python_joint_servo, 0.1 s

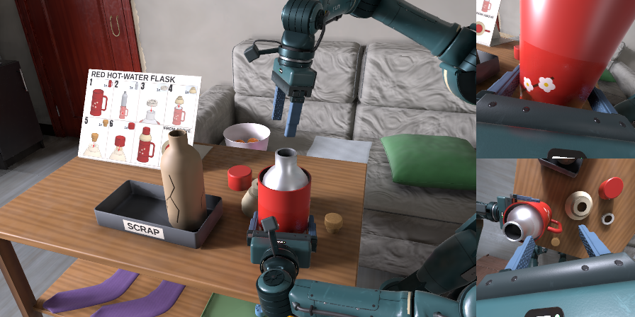R joints 120 27 -109 87 -70 81 -134, 517 -111 282, 15 3 -99, 18 -98 0, 79. L joints 51 14 -55 47 137 -75 79, 524 -31 90, -18 -98 -6, -98 18 -1, 105. Torso joints 342. Base. Camera 620 603 596, -1 -88 -48, -100 3 -4
right.servo_j([2.096, 0.472, -1.907, 1.526, -1.214, 1.411, -2.346])
right.gripper.move(0.079)
left.servo_j([0.882, 0.238, -0.964, 0.821, 2.387, -1.303, 1.383])
left.gripper.move(0.105)
torso.move(0.342)
base.move(0.000, 0.000, 0.000)

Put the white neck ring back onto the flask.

right.servo_j([2.121, 0.599, -1.966, 1.587, -1.227, 1.430, -2.252])
left.servo_j([0.883, 0.239, -0.964, 0.826, 2.386, -1.300, 1.386])
left.gripper.move(0.095)
torso.move(0.341)
